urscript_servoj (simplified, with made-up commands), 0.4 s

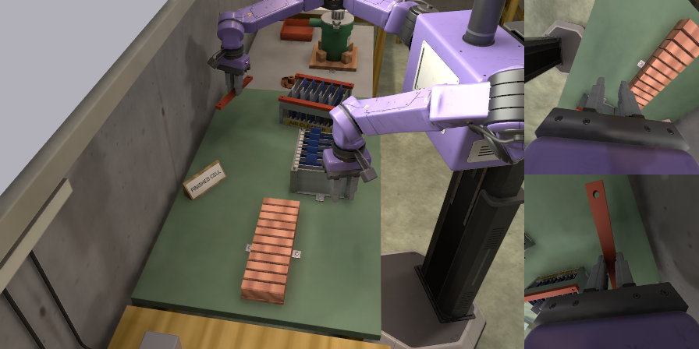R joints 104 54 65 75 74 94 -65, 582 -395 149, 1 0 -100, 81 -58 0, 18. L joints 147 37 34 129 -42 -65 -10, 384 168 189, 0 0 -100, 100 3 0, 27. Torso joints 767. Base. Camera 656 916 944, -9 -74 -66, -99 14 -2
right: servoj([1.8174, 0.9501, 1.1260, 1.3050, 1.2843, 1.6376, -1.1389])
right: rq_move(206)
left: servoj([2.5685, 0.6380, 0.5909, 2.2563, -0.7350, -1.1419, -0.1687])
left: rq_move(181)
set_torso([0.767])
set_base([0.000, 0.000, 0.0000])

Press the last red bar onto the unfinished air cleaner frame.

right: servoj([1.8689, 1.0099, 1.1628, 1.7196, 1.1971, 1.6767, -0.9098])
right: rq_move(255)
left: servoj([2.5708, 0.6391, 0.5911, 2.2568, -0.7336, -1.1435, -0.1689])
set_base([0.000, 0.000, 0.0002])
